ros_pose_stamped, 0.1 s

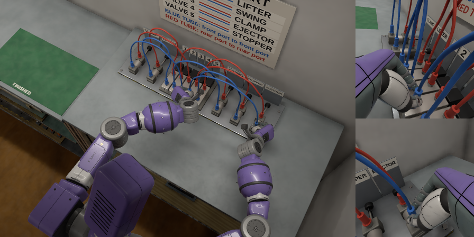R 759 -207 95, 47 51 -73, 71 -71 -4, 2, tips 13 35 124, 16 59 126, 6 45 63, -10 43 56. L 757 112 96, 67 -8 -73, -5 -100 7, 1, tips 12 -36 124, 16 -59 126, 6 -45 63, -10 -43 56. Base. Camera 64 -297 1482, 36 25 -90, 52 -86 -3
right_pose: {position: {x: 0.7591, y: -0.2072, z: 0.0953}, orientation: {x: -0.861, y: -0.348, z: -0.335, w: 0.159}}
right_gripper: {position: 0.0015}
right_thumb: {thumb_x: 0.0129, thumb_y: 0.0354, thumb_z: 0.1240}
right_index: {index_x: 0.0157, index_y: 0.0588, index_z: 0.1256}
right_middle: {middle_x: 0.0064, middle_y: 0.0451, middle_z: 0.0629}
right_ring: {ring_x: -0.0102, ring_y: 0.0432, ring_z: 0.0561}
left_pose: {position: {x: 0.7573, y: 0.1119, z: 0.0962}, orientation: {x: 0.931, y: -0.010, z: 0.363, w: 0.040}}
left_gripper: {position: 0.0011}
left_thumb: {thumb_x: 0.0125, thumb_y: -0.0357, thumb_z: 0.1243}
left_index: {index_x: 0.0160, index_y: -0.0588, index_z: 0.1264}
left_middle: {middle_x: 0.0064, middle_y: -0.0448, middle_z: 0.0626}
left_ring: {ring_x: -0.0099, ring_y: -0.0433, ring_z: 0.0560}
base: {forward: 0.0000, left: 0.0000, turn_left: 0.000}

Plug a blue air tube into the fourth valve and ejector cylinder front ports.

right_pose: {position: {x: 0.7592, y: -0.2072, z: 0.0913}, orientation: {x: -0.861, y: -0.348, z: -0.335, w: 0.159}}
right_gripper: {position: 0.0000}
right_thumb: {thumb_x: 0.0154, thumb_y: 0.0482, thumb_z: 0.1200}
right_index: {index_x: 0.0175, index_y: 0.0476, index_z: 0.1218}
right_middle: {middle_x: 0.0064, middle_y: 0.0451, middle_z: 0.0628}
right_ring: {ring_x: -0.0102, ring_y: 0.0433, ring_z: 0.0561}
left_pose: {position: {x: 0.7573, y: 0.1119, z: 0.0922}, orientation: {x: 0.931, y: -0.010, z: 0.363, w: 0.040}}
left_gripper: {position: 0.0000}
left_thumb: {thumb_x: 0.0155, thumb_y: -0.0487, thumb_z: 0.1203}
left_index: {index_x: 0.0179, index_y: -0.0458, index_z: 0.1222}
left_ring: {ring_x: -0.0099, ring_y: -0.0434, ring_z: 0.0560}
